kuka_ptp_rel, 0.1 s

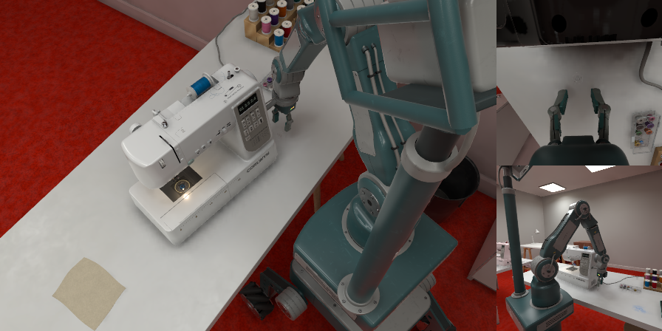R joints 11 31 124 13 28 -117, 418 -58 55, -1 11 -99, 100 7 0, 35. Camera -158 476 1086, 44 -31 -85, -64 -76 -6

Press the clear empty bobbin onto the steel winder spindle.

PTP_REL {A1 -0.07, A2 0.03, A3 0.05, A4 0.03, A5 -0.07, A6 0.03}
